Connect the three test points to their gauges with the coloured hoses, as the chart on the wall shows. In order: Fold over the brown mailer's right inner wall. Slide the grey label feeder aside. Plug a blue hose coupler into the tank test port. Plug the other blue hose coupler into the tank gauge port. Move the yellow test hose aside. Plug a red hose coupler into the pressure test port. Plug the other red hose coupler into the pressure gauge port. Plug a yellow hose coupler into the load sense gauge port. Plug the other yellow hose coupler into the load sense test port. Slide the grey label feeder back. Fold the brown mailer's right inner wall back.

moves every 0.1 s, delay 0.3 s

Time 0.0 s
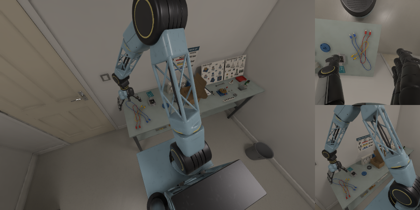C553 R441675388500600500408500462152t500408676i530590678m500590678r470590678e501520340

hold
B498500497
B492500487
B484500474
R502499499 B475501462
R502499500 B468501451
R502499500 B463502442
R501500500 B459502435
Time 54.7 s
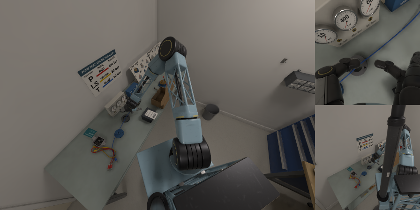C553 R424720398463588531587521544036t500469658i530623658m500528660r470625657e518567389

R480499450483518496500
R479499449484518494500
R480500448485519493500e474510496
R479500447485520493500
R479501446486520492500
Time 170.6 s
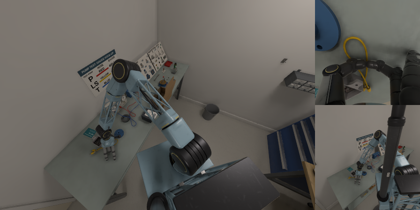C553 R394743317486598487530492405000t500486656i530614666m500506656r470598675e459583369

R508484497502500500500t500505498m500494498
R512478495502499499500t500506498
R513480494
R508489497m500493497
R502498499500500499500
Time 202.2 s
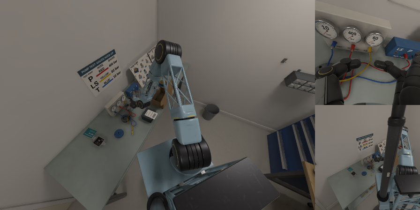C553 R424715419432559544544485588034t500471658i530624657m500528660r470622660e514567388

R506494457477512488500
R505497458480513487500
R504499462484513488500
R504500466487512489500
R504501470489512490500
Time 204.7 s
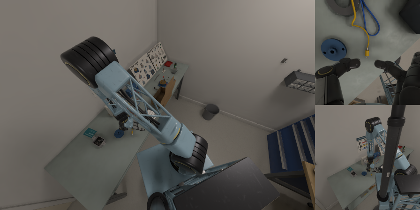C553 R438724350507600501599493513035t500469658i530624657m500528660r470622660e451543324

R502512500m500495500
R502522499t500499500m500499500
R502529499500499500500t500502499i500499501m500497498r500502498
R502529499t500499500i500500499m500499500r500504497
R502526499500499500500t500499500
R502520499t500502499i500499501m500495499r500502498
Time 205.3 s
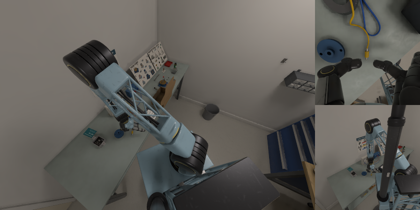C553 R438729350507600501599493513028t500473658i530624657m500525660r470621660e448547327

R501514499t500501500i500503497m500499500r500502498
R500507500t500502500m500498500r500500499
R500504500i500504496m500502501r500501499
Ri500503497m500501501
hold
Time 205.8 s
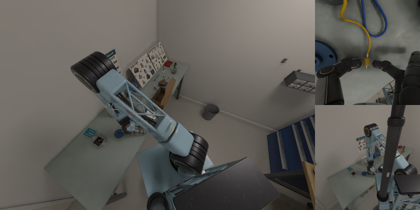C553 R439741349507600501599493514025t500473657i530621660m500522659r470623658e443558333

Rt500502500i500504496m500498500
Rt500505500m500495500
Rm500495500
Rt500504500m500495500
Rt500503500m500495500
Rt500503500m500495500
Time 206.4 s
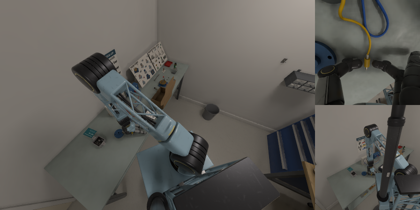C553 R439742350507600501599493514022t500476658i530620661m500521660r470625657e443559333

Rt500504500m500495500
Rt500499500m500499500
Rt500502498i500504497m500495497r500498502
Rt500505496i500499500m500491494r500493506
Rt500508496i500495504m500487493r500493506
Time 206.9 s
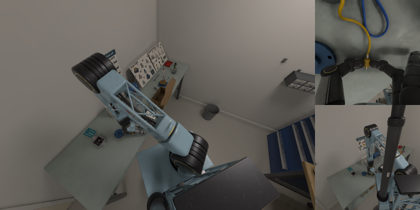C553 R439742350507600501599493514010t500480658i530620661m500514660r470625657e443559333

Ri500492506m500489494r500492506
Rt500508496i500492506m500488494r500492506
Rt500508496i500492506r500492506
Ri500492505r500492505
Rt500508496i500492505r500492505
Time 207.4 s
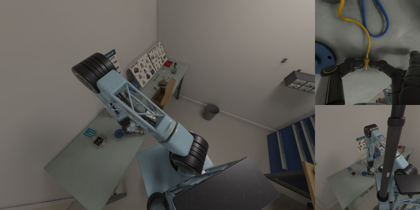C553 R439742350507600501599493514008t500481657i530616664m500512659r470617663e443559333

R500498500r500492505
R500495500i500494503r500492505
R500489500500499500500r500492504
R501484501500497500500i500495502r500495502
R502483501500493500500i500495502r500497501
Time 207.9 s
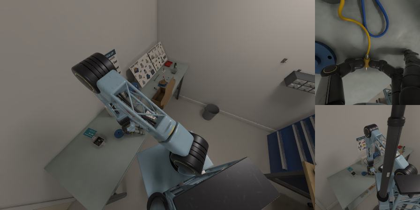C553 R439742349507600501599493514007t500481657i530605671m500512659r470605671e443559333

R503485500500487500500i500495502r500496501
R503490500500481500500
R503494500499476500500
R504498500499472500500
R505499501500471500500
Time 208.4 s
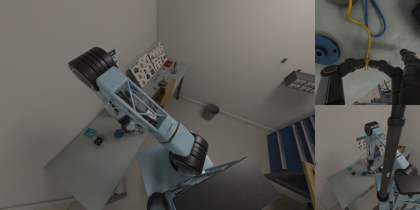C553 R440735350507600502597493525007t500481657i530597675m500512659r470596675e446552330

R505500500500471500500
R505500500499472500500
R505500501499472500500
R505499501500471501500
R505499500500471501500
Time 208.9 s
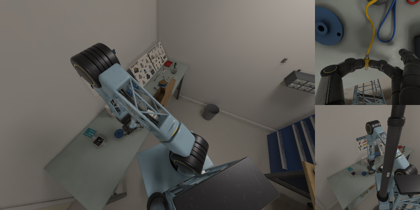C553 R442733350505600504572494569007t500481657i530595676m500512659r470594676e449550332

R505499500500472501500
R505500501500472500500
R505500501500471501500
R505499500501471501500
R505499501501471501500
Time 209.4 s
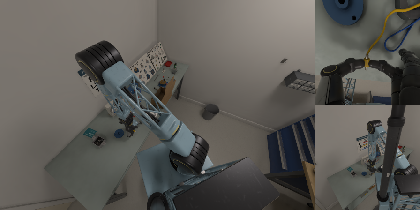C553 R444733350502600505527495596007t500481657i530595676m500512659r470594676e451549335

R505499500501471501500
R505500501501472501500e497500496
R505500501501472501500e495501493
R505499500501471501500e495501493
R505499500502471501500e494501493
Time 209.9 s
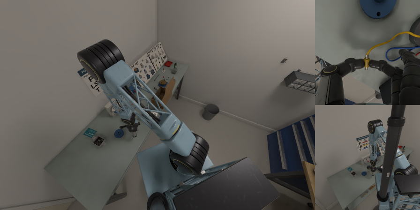C553 R447733351497600506473494596007t500481657i530595676m500512659r470594676e453549336

R505500501502472501500e492502491
R505500501502472501500e489504488
R505500501502472502500
R506501502502473502500
R506503504502475502500t500508496m500487493
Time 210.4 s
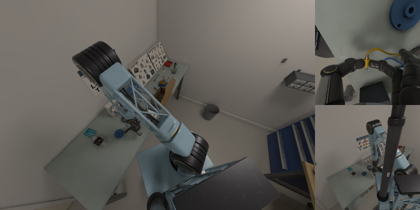C553 R449733351492600505428491568007t500481657i530595676m500512659r470594676e449550332

R505506508502481501500
R505510512502487501500
R505513515501493501500
R504514516500497500500
R504512514e496514510
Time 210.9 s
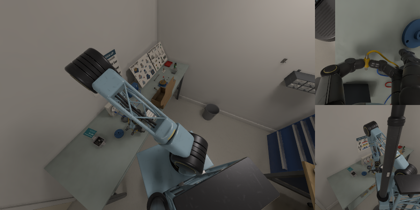C553 R452735353487599503405486528007t500482657i530595676m500512659r470594676e444554328

R503509511e496511505
R501505506e497507502
R501503504e499504502
Re499502501
hold
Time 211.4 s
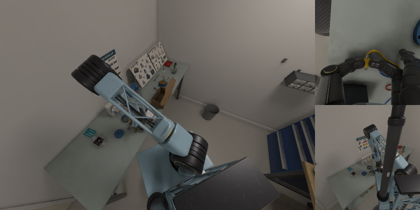C553 R454741360486599503403486521007t500482657i530595676m500512659r470594676e441562333

hold
hold
R500500500500499500500r500501500
Rt500504498i500507497m500493496r500508497
Rt500496499i500520489m500505499r500519490
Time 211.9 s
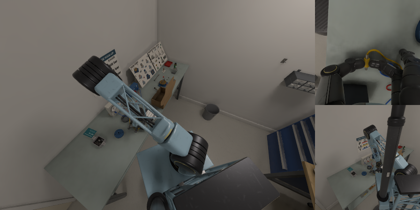C553 R454742361486599503403486521007t500482657i530595676m500512659r470594676e441563334

Rt500491501m500513500r500522487
Rt500490502i500518488m500514501r500519487
Rt500492501i500513490r500514489
Rt500496500i500509492m500504501
hold
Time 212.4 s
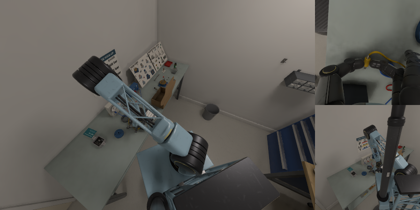C553 R454742361486599503403486521015t500478657i530611668m500517659r470611668e441563334

Ri500503497
Ri500503497
Ri500503497
Ri500503497
Ri500503497
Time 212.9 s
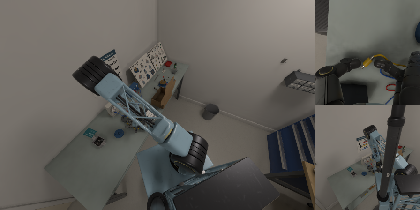C553 R454742361486599503403486521032t500471658i530621660m500527660r470624657e441563334

Rt500501500i500503497
hold
R500499500i500503497
R500496500i500503497
R500492500500501500500i500506494
R500484499500503500500
R500478499500506500500t500498500m500501500
R501473498500512500500m500502500
R500470498500518500500t500498500
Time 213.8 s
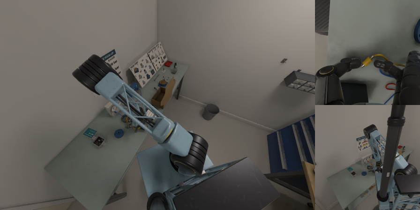C553 R454740361486599503403486521031t500472658i530617663m500527660r470624657e442561334

R499468497500523500500
R499468496500526500500
R500469496499528500500
R500470496499528500500
R500474497499527500500
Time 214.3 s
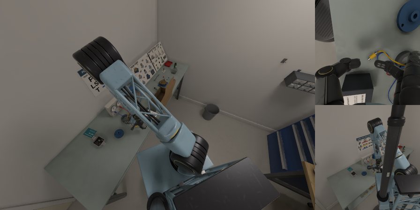C553 R453726360487599507412486545035t500470658i530619662m500528660r470624657e454545332

R499479496499527500500
R499487497498527501500
R499493497498527502500
R500497497499527503500
R499499496499527504500
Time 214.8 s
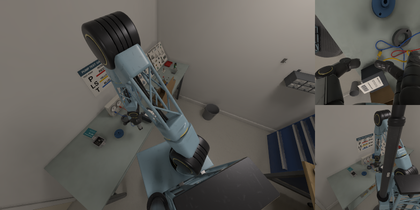C553 R453711358492599512446486583035t500470658i530619662m500529660r470624657e470529330

R499500496499526504500
R500500497499526503500
R500500497500527503500
R500500496501527503500
R499500496501527504500
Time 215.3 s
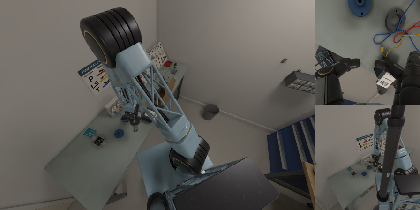C553 R453709357493599513495487599035t500470658i530619662m500529660r470624657e471528327

R499500497501527504500
R500500497502526503500
R500500496502526503500
R499500495503526503500
R499501497504526503500
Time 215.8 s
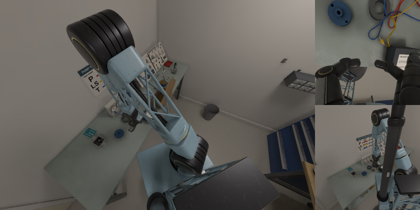C553 R453709355494598517545488588035t500470658i530619662m500529660r470624657e466528321

R499503496506525504500e475509467
R499505495508523506500e471514462
R500507495511521506500e467519457
R500508495513519505500e466523455
R499509496515518504500e465527452
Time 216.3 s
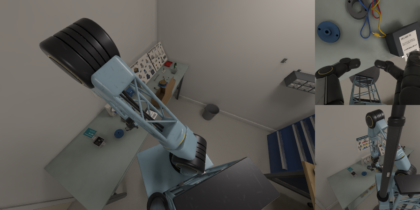C553 R452710353498597525582488556035t500470658i530619662m500529660r470624657e457531308

R499509496516517504500e466531448
R500509496515516503500e468534445
R500508496514514501500e472535443
R499507497513513500500e476536442
R499507497511512500500e481535445
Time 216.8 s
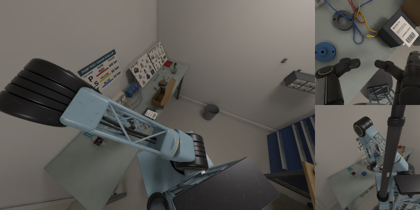C553 R452714352501589546597488520035t500470658i530619662m500529660r470624657e441542287

R500507497508509499500e486531454
R500506498506507499500
R500506499506506499500
R499506498506505499500e494531459
R498507498506505499500e495525475
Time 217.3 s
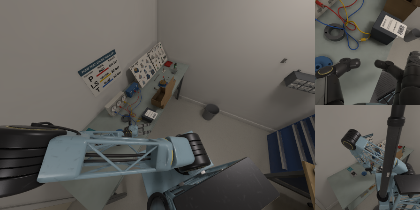C553 R452717351512578562599489494035t500470658i530619662m500529660r470624657e430559261

R499510500505506499500e493518494
R500513500504506499500e492514505
R501511499e494511505
R501507499501501500500
R501502500
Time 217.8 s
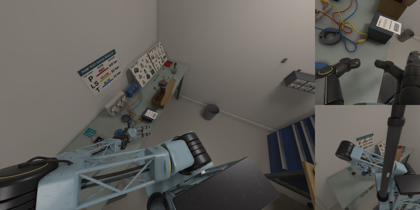C553 R451721350520571568598489483035t500470658i530619662m500529660r470624657e426572246

hold
hold
hold
R506499497497500501500
R511498496494501502500
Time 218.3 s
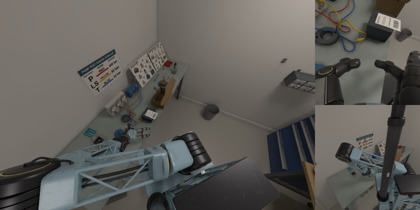C553 R452724350523569569597489479035t500470658i530619662m500529660r470624657e425576246

R514497496492502502500
R515497498490503502500e503508481
R513497500490503502500e502517473
R510497500490502503500e500512485
R510496507485505505500e494498517
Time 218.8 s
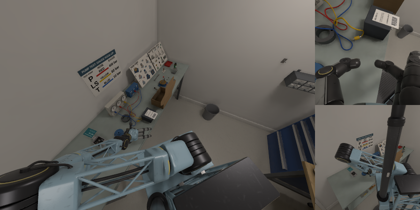C553 R455724348522574563597489479035t500470658i530619662m500529660r470624657e426575244

R512495517479510508500e488493543
R508494525477514509500e484499557
R502494529478516509500e482511560
R497494532481519509500e484511563
R494496532485522509500e490504566
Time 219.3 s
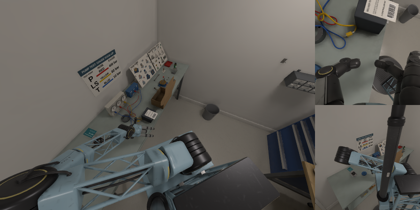C553 R461722350520589540595491472035t500470658i530619662m500529660r470624657e424579244

R492497530488525508500e496498563
R489498528492528507500e500498554
R487498526494529506500e504492550
R487498526495529506500
R489499525496528507500
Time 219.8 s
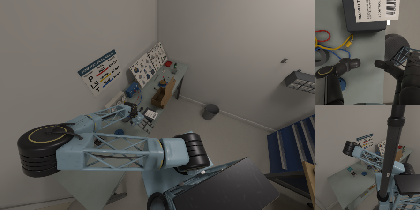C553 R459720365513599504580492441035t500470658i530619662m500529660r470625657e417582275

R490503522497526507500
R491505517498521505500e503504525
R494508513499514504500e500507516
R497509507500508503500
R499508503
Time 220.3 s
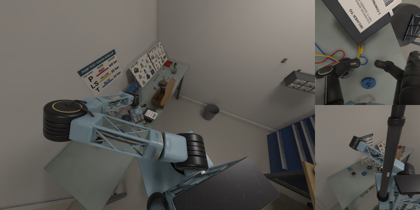C553 R452720377500600492540493409035t500470658i530619662m500529660r470625657e420580297

R499505501500501501500
R500502500
hold
hold
hold
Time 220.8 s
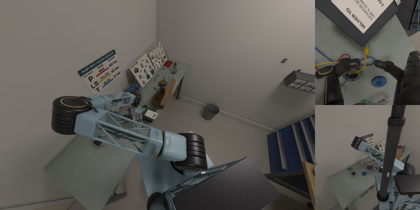C553 R450724381495600491527493404035t500470658i530619662m500529660r470625657e420583303

R500501500500504500500t500503500m500497500
R500501500500508500500t500502500m500498500
R501502500500514500500t500503499i500505496m500496498r500499501
R501502500500520500500t500501500i500506495m500498500r500501500e499502499
R500503500500524500500m500499500
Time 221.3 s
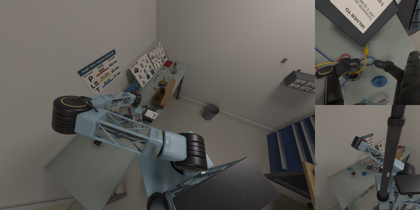C553 R450724381495600491525493403035t500470658i530619662m500528660r470625657e420583304

R500503500500525500500t500502499i500502498m500495498r500498502e498503497
R501503500500525500500t500501500i500501499m500499500r500499500
R501503500500524500500i500501499
R501503500500522500500t500503499i500498501m500496499r500499500e499501498
R501502500500518500500t500501500i500501499m500500501r500504497e502496502
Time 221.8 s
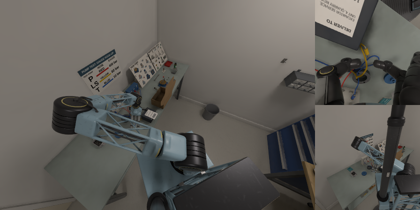C553 R450725381492600494488493401029t500472658i530624658m500524660r470624657e419584303

R500501499500510500500t500502500i500501499m500498500e510480513
R500500500m500502501r500505496e511479514
Rr500505496
Rr500503497
R499500499500500500500
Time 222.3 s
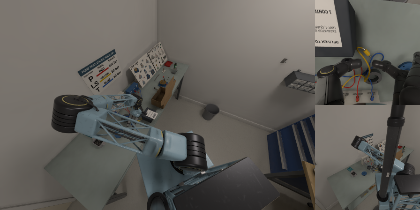C553 R451727381491600497454493411024t500474657i530624657m500522660r470621661e421580306

hold
Rr500503497
R500499500t500498500m500502500
R500497500t500494500m500505500
R500495501501500501500m500505500
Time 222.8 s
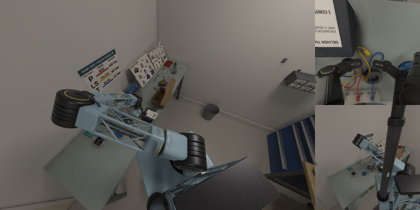C553 R450727381491600497454493411025t500475658i530624657m500523660r470622659e422578307

R500495500t500496500e506488504
Re506489506
hold
hold
R500500500t500502500r500503498
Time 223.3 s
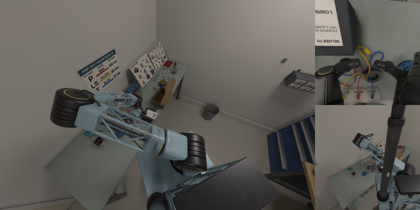C553 R450725381490599498454494411034t500470658i530624657m500528660r470622659e424575307

R501501500500497500500t500505500m500496500
R501504500500492500500m500495500
R500507500500486500500t500500501m500499500
R500510500500481499500t500502500i500499501m500497499r500499501
R500512500499479499500t500499500i500501500m500499500r500501500e497512506
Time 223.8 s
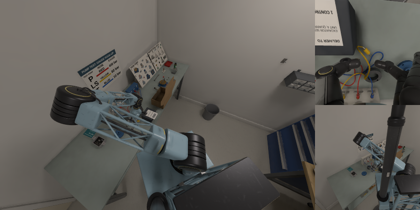C553 R450725381490599498456494411033t500471657i530624657m500528660r470623658e424574308

R500512500499477500500e496513505
R500512500500477500500t500503499i500497503m500494498r500496503e497512505
R500513500500477500500t500501500i500499500m500499500r500499500e497511505
R500513500500479500500t500502499m500497499r500501499e497512504
R500513500500482500500t500500501i500503497m500502501
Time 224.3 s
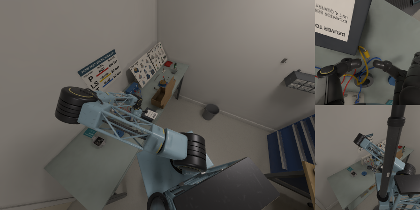C553 R450730381492600494489493401027t500473658i530625657m500524660r470625656e423579311

R500514499500487500500i500503497
R500514500500493500500i500503497r500505496
R501512500i500503497
R501510500i500503497
R500506500i500503497r500501499
